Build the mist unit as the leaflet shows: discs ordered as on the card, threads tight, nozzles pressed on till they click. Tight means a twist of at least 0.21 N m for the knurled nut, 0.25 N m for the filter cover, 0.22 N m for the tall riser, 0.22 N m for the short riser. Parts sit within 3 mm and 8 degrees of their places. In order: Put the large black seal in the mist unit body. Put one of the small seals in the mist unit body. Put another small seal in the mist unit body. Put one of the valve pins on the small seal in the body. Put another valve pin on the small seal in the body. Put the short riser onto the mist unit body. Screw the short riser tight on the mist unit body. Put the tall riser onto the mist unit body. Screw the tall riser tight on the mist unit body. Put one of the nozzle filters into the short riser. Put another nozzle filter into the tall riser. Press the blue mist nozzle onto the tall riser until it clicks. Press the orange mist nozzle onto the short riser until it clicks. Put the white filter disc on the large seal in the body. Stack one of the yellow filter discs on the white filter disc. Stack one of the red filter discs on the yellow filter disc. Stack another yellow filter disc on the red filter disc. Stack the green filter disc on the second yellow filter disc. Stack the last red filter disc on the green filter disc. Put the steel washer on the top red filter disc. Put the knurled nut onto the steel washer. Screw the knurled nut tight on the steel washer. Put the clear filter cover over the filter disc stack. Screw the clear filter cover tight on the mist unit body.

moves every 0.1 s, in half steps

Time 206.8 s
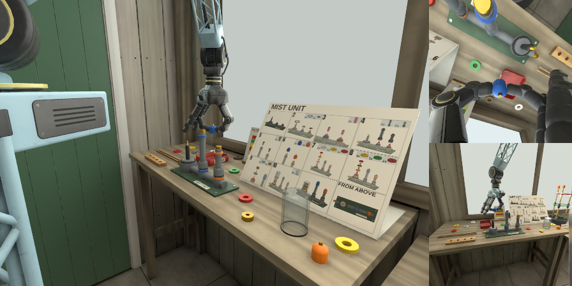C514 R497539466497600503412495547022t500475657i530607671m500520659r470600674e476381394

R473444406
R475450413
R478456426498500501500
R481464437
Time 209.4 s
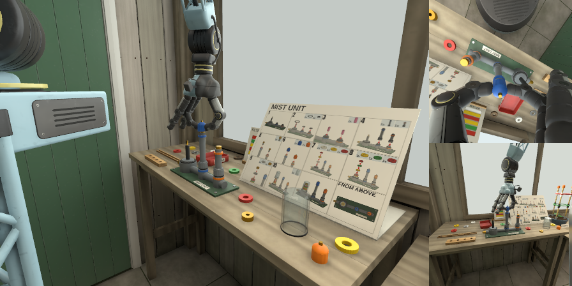C514 R488534439494600501413494548022t500475657i530607671m500520659r470600675e468370378

R500512500
R500510500
R500510500
R500510500
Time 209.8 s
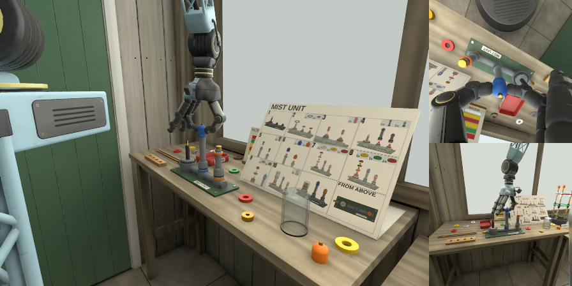C514 R488537439494600501413494549022t500475657i530607671m500520659r470600675e469371379

R500510500
R500510500
R500512500
R500516500
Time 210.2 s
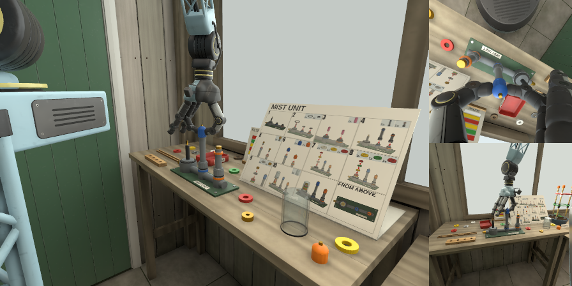C514 R488538439494600501413495548022t500475656i530607671m500520658r470600675e470372380

R498518499
R500500500
R500498500
hold
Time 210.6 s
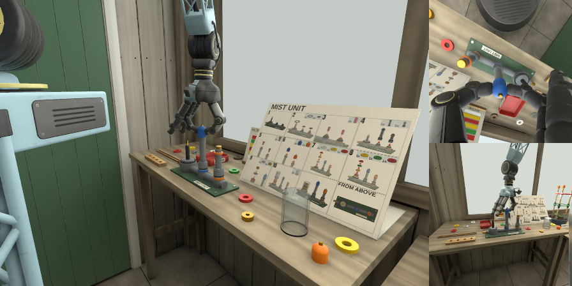C514 R488537439494600501413495548022t500475656i530607671m500520659r470600675e470372380

hold
hold
hold
R500500500
hold
R500500500
hold
hold
R500498500
R500496500
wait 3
Rt500506498m500490496r500499500
Rt500500499m500499500r500499500
Rt500499500m500501500r500501500
R500498500r500501500
